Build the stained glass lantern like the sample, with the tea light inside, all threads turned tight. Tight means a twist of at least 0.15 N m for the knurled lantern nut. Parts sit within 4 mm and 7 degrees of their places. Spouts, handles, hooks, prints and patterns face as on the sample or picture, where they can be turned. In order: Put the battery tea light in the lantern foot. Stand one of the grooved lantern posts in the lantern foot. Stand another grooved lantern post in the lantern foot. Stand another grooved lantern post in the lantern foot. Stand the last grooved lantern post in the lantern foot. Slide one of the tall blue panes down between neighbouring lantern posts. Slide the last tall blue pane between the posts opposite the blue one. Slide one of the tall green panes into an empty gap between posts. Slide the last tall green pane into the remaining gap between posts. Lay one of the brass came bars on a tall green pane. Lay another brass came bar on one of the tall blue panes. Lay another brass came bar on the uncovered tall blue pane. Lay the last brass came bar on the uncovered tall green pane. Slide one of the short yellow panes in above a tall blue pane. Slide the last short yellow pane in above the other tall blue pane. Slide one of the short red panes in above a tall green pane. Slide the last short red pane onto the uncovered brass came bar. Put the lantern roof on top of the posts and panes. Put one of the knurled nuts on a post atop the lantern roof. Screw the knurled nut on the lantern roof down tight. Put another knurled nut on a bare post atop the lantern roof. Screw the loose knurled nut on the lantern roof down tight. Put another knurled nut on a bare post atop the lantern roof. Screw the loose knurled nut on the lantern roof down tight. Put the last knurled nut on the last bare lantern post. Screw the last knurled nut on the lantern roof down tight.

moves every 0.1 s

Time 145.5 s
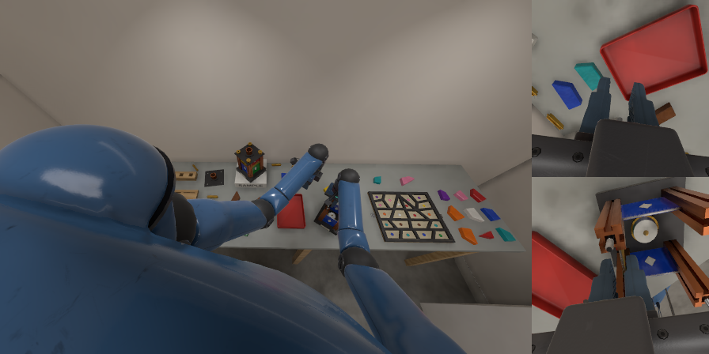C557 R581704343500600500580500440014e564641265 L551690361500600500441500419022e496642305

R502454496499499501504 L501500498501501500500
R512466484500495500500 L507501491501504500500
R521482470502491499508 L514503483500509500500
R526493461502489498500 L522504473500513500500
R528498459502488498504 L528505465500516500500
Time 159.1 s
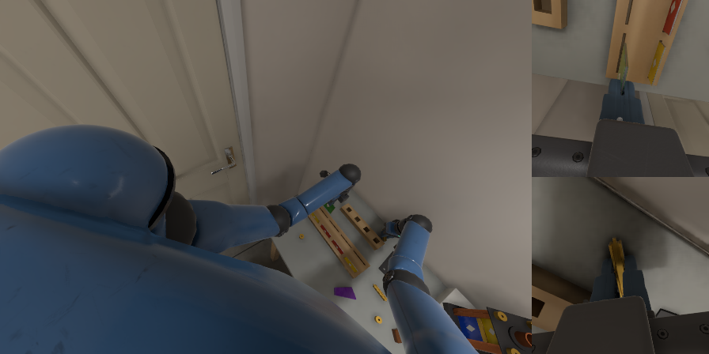C557 R647725310504599511594500467011e591640251 L576693339500600500412500452001e508639298

R500474500 L502492502500509500500
R496461499 L504487502500513500500
R490454498500501500500 L505485502500516500500
R480453497500504500500 L505484502500518500500
R470457496500507500500 L505483503500518500500
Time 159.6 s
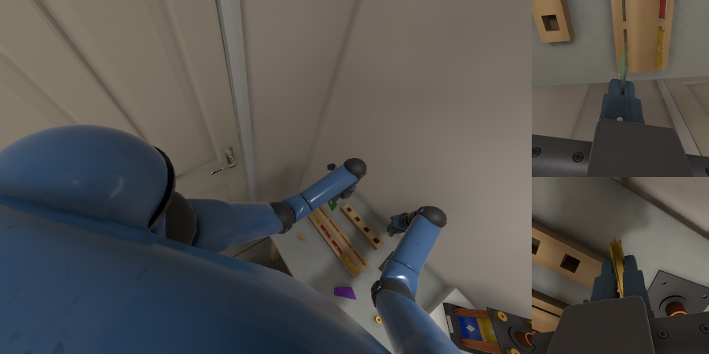C557 R641702309505599512593500463011e584646245 L579686340500600500402500479001e510636299

R465461495500510500500 L505483504500518500500
R463463495499511501500 L505484503500518500500
R461463495499511501500 L506484503501519500500
R463464495500511501500 L506483503501519500500
R470471496500510501500 L505483503500518500500
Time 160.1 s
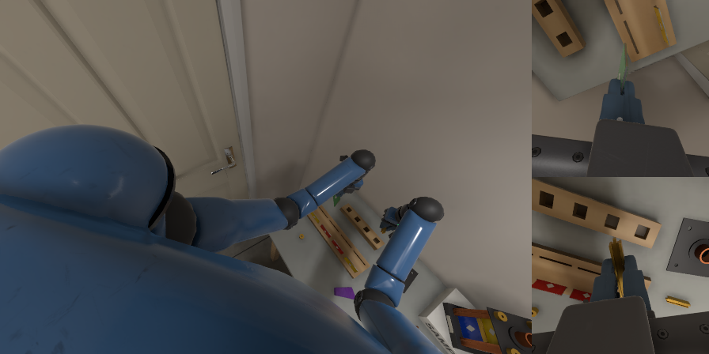C557 R621682307507599511584500445011e573651240 L582677342500600501401500515001e514633301

R478479497499507500500 L505483503500518499500
R488489499500504500500 L505484503500518500500
R496497500 L506484503500518500500
L506484503500518500500
L506485503500517500500
